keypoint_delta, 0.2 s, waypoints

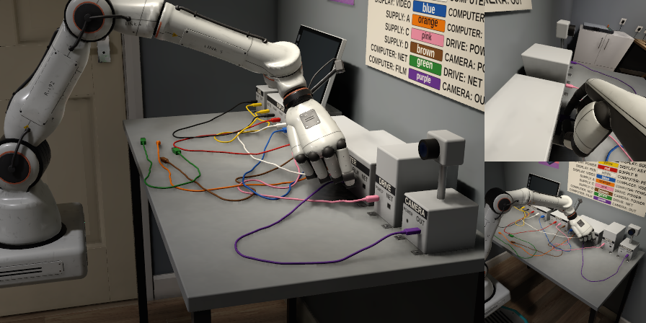R 220 495 1376, 40 91 14, 11 10 -99, 0, tips 19 53 153, 25 83 157, 9 64 89, -14 61 79, -31 59 72. Base. Camera 1327, 0 31 95, 100 1 0

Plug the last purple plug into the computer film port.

R506499504500501500501501500t508519491i505479488m500500500r499500499l501500500 B500500500
